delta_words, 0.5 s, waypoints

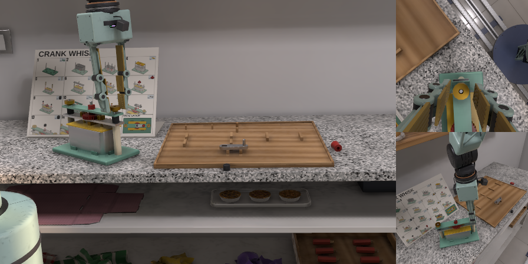R -240 326 1491, 5 100 -6, -76 0 -65, 44. Base. Camera 492, -1 27 96, 100 3 0

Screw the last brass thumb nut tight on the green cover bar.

R right 1 down 3 tipaway 3 tipleft 3
